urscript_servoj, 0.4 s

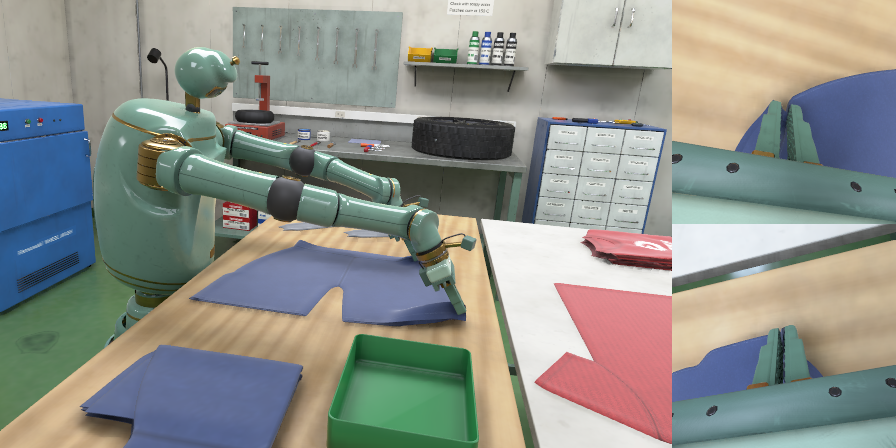R joints 96 28 -97 41 93 -60 49, 774 -356 40, 51 -12 -85, -22 -98 1, 5. L joints 94 -4 -95 36 89 -64 52, 741 8 30, 49 -10 -87, -21 -98 -1, 9. Torso joints 232. Base. Camera 446 -1408 525, 4 96 -28, 100 -3 5
servoj([1.6761, 0.4910, -1.6915, 0.7124, 1.6156, -1.0490, 0.8503]) # right
rq_move(244) # right
servoj([1.6410, -0.0684, -1.6579, 0.6279, 1.5501, -1.1211, 0.9100]) # left
rq_move(235) # left
set_torso([0.232])
set_base([0.000, 0.000, 0.0000])

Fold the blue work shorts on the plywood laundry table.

servoj([1.7711, 0.5877, -1.7142, 0.9184, 1.6260, -1.1524, 0.9692]) # right
rq_move(255) # right
servoj([1.7002, -0.0052, -1.6901, 0.7758, 1.5760, -1.1741, 1.0292]) # left
rq_move(244) # left
